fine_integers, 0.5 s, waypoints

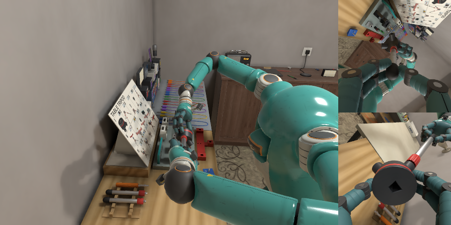R 446 7 254, 1 92 -40, 49 34 80, 56, tips 0 -38 145, 12 35 146, -12 35 146. L 448 196 325, 0 -94 -34, 64 -27 72, 9, tips 0 12 145, 12 -13 146, -12 -15 146. Base. Camera 453 751 747, 6 -88 -47, -100 -8 1
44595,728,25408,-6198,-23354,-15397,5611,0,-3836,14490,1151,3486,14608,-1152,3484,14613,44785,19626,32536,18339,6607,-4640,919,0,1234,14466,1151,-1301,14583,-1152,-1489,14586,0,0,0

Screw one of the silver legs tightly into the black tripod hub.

44590,659,25526,-6234,-23310,-15452,4120,0,-6,13123,1152,423,13638,-1152,322,13637,44607,19587,32637,19187,-1680,1268,0,0,-1146,13218,1151,518,13803,-1151,404,13742,3,-7,0
